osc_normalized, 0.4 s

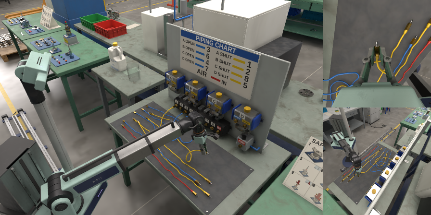R 661 480 105, 26 -3 -96, -13 -99 0, 14. Base. Camera 750 -449 1125, -27 75 -61, 95 31 -4

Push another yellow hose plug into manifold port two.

[-0.452, 0.377, 0.021, 0.002, 0.005, 0.346, 1.00, 0.000, 0.000, 0.000]
